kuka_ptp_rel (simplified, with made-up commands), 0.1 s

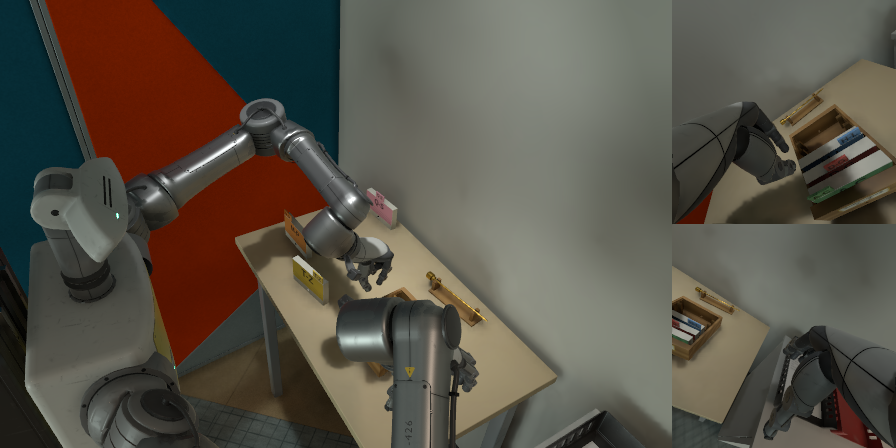R joints 56 80 -17 123 -100 97 -129, 491 -288 289, 0 0 -100, 100 0 0, 104, tips 9 -10 133, 25 112 135, 7 113 135, -11 113 131. L joints 94 45 -78 110 -120 91 -85, 584 57 157, 6 6 -100, -98 -18 -7, 5, tips 16 -35 134, 17 -67 136, 7 -47 78, -11 -43 71. Torso joints 615. Base. Camera 176 -664 995, 31 71 -63, 92 -39 1

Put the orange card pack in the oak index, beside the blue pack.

R: PTP_REL {A1 -0.05, A2 0.02, A3 0.02, A4 -0.01, A5 0.00, A6 -0.04, A7 -0.03}
L: PTP_REL {A1 -0.91, A2 3.72, A3 -0.10, A4 2.44, A5 -0.11, A6 -1.30, A7 -0.95}
L: GRIP(5.5)
L: SET_middle({middle_x 0.2, middle_y 0.1, middle_z 1.2})
